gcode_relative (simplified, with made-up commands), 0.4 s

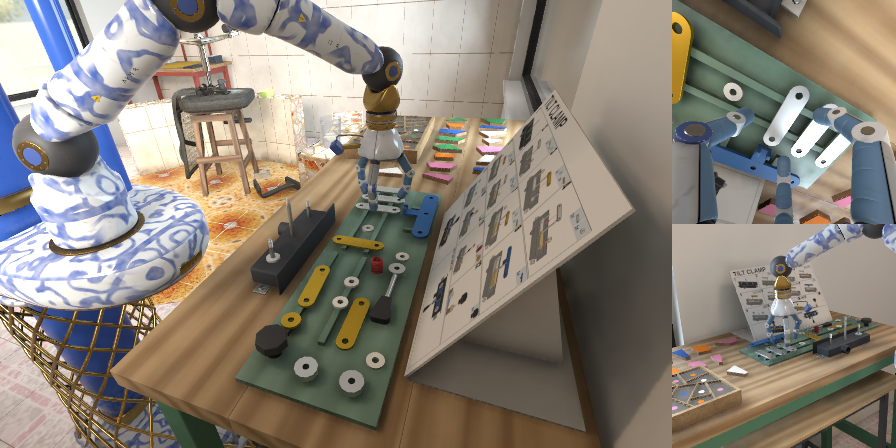R 530 306 900, 0 0 -100, 2 100 0, 75, tips 0 -46 146, 39 23 146, -39 23 146. Base. Camera 704 -356 1246, -34 79 -52, 93 36 -6

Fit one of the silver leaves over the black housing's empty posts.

G91 G1 X-3.4 Y-1.2 Z-11.3 A-0.4 B-0.3 C0.5 S77.4
